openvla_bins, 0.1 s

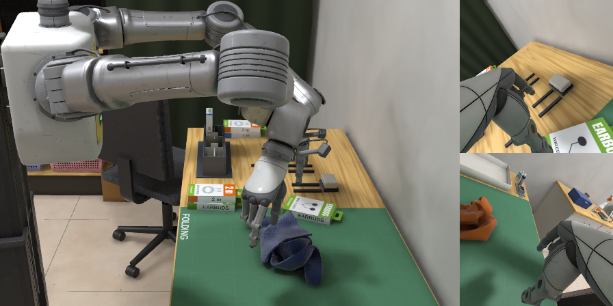R 72 158 1123, -3 91 42, -54 34 -77, 53, tips 11 4 134, 16 99 135, 7 47 80, -11 44 71. L 210 51 1577, 11 90 41, -22 43 -88, 68, tips 9 6 134, 16 -108 135, 7 -47 80, -11 -43 71. Base. Camera 1636, 2 -90 -43

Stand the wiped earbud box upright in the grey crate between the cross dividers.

128 128 128 128 128 128 130 128 128 128 128 128 128 128 128 128 128 128 128 140 142 117 128 132 129 166 128 128 128 128 128 128 128 128 128 128 128 128 128 128 128
